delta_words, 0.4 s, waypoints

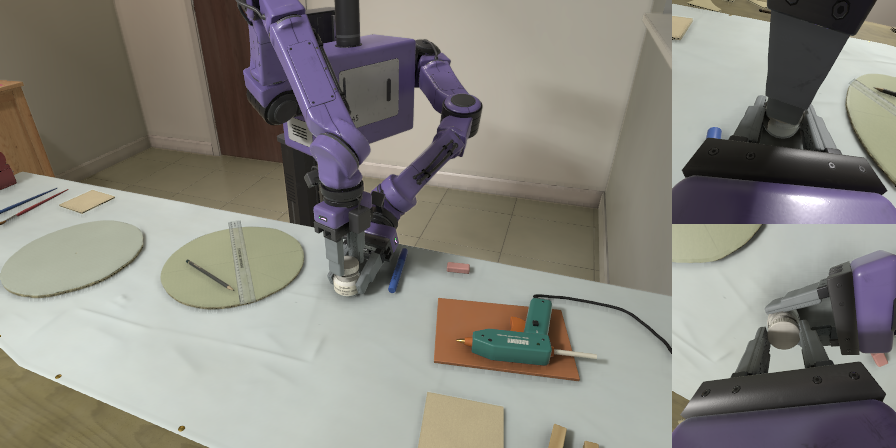R -7 473 696, 0 100 0, 68 0 73, 41. L -6 514 696, -48 38 -79, -86 0 52, 48. Camera 537, -3 49 87, 100 5 0

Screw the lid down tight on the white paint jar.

R down 2 near 1 cw 58 close 40 L right 0 tipaway 0 close 10
